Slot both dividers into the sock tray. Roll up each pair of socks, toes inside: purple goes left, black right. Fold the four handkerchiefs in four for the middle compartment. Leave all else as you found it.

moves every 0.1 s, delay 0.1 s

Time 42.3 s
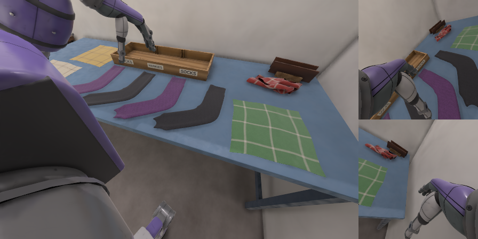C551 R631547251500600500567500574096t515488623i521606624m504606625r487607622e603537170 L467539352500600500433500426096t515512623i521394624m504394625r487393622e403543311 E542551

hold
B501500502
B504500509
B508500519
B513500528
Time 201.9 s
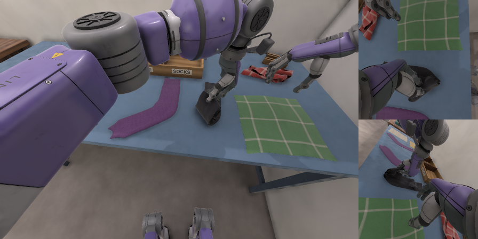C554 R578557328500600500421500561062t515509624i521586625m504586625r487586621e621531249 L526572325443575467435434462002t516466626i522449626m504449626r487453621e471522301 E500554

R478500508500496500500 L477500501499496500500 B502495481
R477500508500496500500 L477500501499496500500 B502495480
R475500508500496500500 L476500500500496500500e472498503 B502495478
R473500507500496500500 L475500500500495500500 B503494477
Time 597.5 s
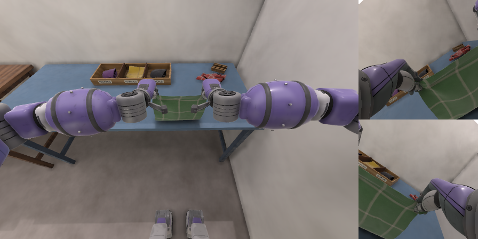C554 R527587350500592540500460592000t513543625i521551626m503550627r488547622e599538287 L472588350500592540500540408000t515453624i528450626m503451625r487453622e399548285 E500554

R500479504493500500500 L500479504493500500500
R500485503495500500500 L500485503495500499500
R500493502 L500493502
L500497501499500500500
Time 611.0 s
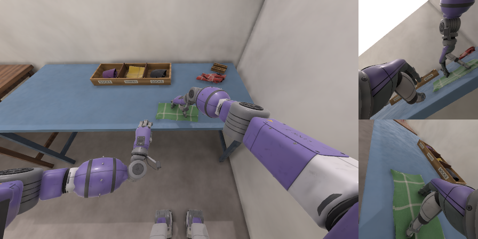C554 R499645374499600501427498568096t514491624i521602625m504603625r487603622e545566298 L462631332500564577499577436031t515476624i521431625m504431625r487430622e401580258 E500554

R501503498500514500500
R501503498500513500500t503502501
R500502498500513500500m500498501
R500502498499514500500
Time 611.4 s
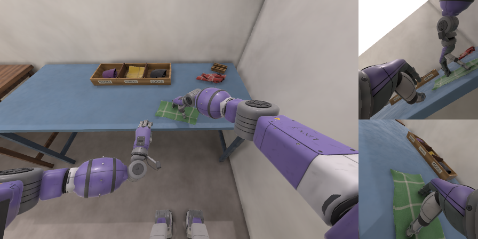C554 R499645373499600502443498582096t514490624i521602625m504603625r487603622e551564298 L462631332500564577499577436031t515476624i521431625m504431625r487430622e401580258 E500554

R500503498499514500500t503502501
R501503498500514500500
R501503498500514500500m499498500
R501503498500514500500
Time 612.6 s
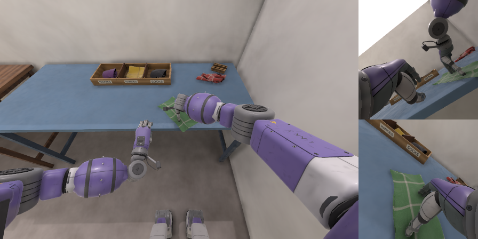C554 R499645371500600501498499600095t515491624i521602625m504602625r487603622e548567297 L462631332500564577499577436031t515476624i521431625m504431625r487430622e401580258 E500554

R500503497500514500500
R501502497500515499500
R501503497500514499500
R501503497500514500500
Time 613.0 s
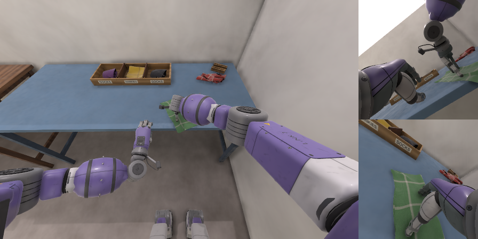C554 R499645370501600501520498598096t515492624i521602625m503603626r487603622e543568296 L462631332500564577499577436031t515476624i521431625m504431625r487430622e401580258 E500554

R501503497500514500500m500498500
R501502497500514500500
R501503497500514500500
R501503497500513500500t501501500
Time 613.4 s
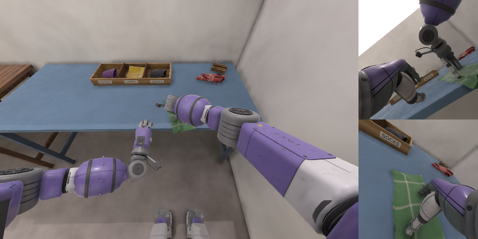C554 R499645369500600501539498592095t515492624i521602625m504602625r487603622e537569295 L462631332500564577499577436031t515476624i521431625m504431625r487430622e401580258 E500554

R501502497500512500500m500499500
R501502497500511500500
R501503498500509500500
R500503499500506500500
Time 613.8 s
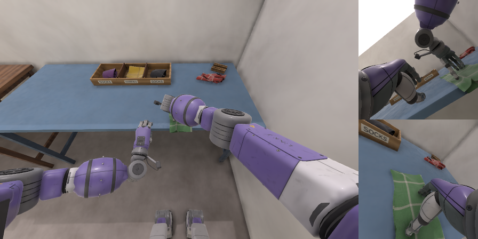C554 R499645368500600502554499584095t515492624i521602625m504602625r487603622e532568294 L462631332500564577499577436031t515476624i521431625m504431625r487430622e401580258 E500554

Rt501500500
hold
R501502499
hold
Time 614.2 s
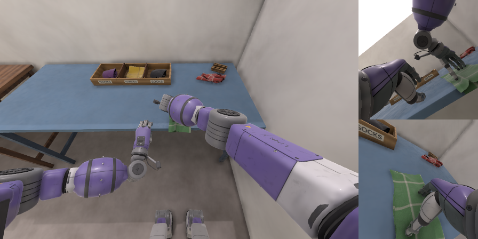C554 R499645368501600501557498582095t515492624i521602625m504602625r487603622e531568294 L462631332500564577499577436031t515476624i521431625m504431625r487430622e401580258 E500554

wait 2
Rt501501500
R500502500
R498502504499497500500t501502500
R498502506499496500500t501503500
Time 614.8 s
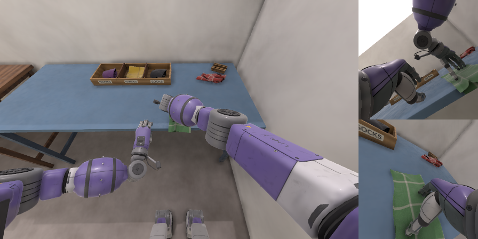C554 R499645369501600501556499583095t516492624i521602625m503602625r487603622e530568294 L462631332500564577499577436031t515476624i521431625m504431625r487430622e401580258 E500554

R498502504500497500500t501504501m500500501
Rt500503501
Rm501500501
Rm501500500
R501501500t500503501i500498500m501499500r500499499 Lt500501500i500499500m500498500r500498500
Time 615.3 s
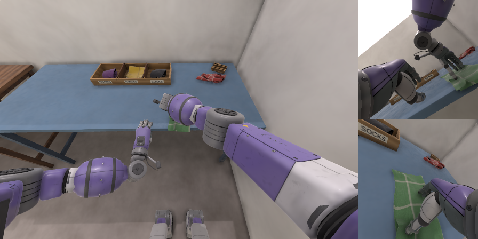C554 R499645370501600501553498584093t516494624i521602625m503602626r487603622e528567294 L462631332500564577499577436031t515476624i521431625m504431625r487430622e401580258 E500554

R501494500500499500500 L502501501
R501486499502498499500t499503501i500497500m501497500r500498500 L505501501500500499500t500503500i500497500m500497500r500497500
R503479497504496498500t499505501i500498501m500499500r500495500 L508500502
R505479494505494498500t499498500i500501500r500499500 L509500502t500504500i500496500m500497500r501497500
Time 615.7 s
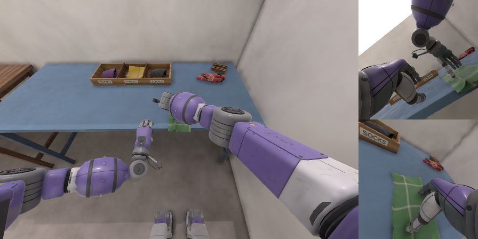C554 R499640369503600504551495586087t515498625i521599626m504600626r487600622e537567295 L464631332501564577500577436036t515478624i521428625m504428625r487427622e402581259 E500554

R508485489507491498500t500498500i500499500r500496500 L508501502500501500500
R509492485509489497500t500504500i500496500m500498500r500498500 L506502501500502500500t500503500i500497500m500497500r500497500
R510496483510489497500t500500499i500499499 L506502501500503500500
R510496483510489497500t500500499i500498500m500496500r500499500e534501496 L506501502500503500500t500503500i500497500m500497500r500497500
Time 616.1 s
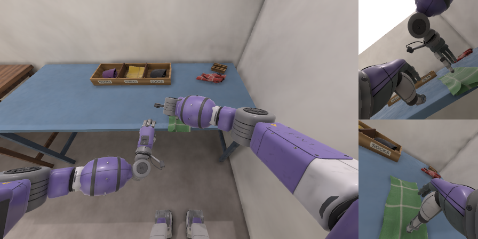C554 R502635365505599516539483591083t515499626i521596626m504599626r487597621e549569295 L467631333502564577499577436042t515481624i521425625m504425625r488424622e404582259 E500554

R510496483510488497500t500497499i500501500m500500499 L506501502500503500500
R510496485510488497500t500505501i500496501m500498500r500498500 L506501502t500503500i500497500m500497500r500497500
R511497483510488497500t500502500i500497500m500497500 L507502501499502500500
R510497484510489497500t500503500i500499500m500498500r500497500 L507502501499503500500t500503500i500498500m500498500r500497500
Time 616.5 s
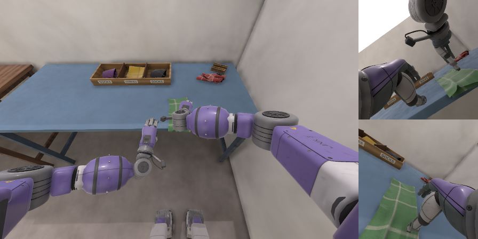C554 R508632357505594534519465592080t515500625i521594626m504596625r487595621e567570292 L470632334506564576496576436049t515485624i521421625m504421625r488421622e405582260 E500554

R508499484511490498500t500496499i500503499r500499500 L508503502500503500500
R506503484511490500500t500502499i500497499m500495500r500496500 L509504503501504499500t500501500r500499500
R504506485511490502500i500497500e516504490 L511505502501505497500
R503508485512491504500t500505500i500495500m500495500r500495500e512506489 L513506502501505497500r500501500
